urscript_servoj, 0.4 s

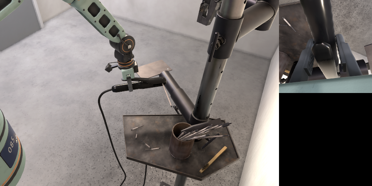R joints -23 58 -5 88 -2 30 27, 625 191 125, 10 -6 -99, 10 99 -5, 35. Torso joints 383. Camera 458 -538 818, 20 69 -70, 96 -27 1
servoj([-0.4050, 1.0051, -0.0919, 1.5438, -0.0271, 0.5165, 0.4795])
rq_move(145)
set_torso([0.383])

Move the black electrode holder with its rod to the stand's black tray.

servoj([-0.2646, 1.1013, -0.1030, 1.5509, 0.1398, 0.4280, 0.6393])
rq_move(254)
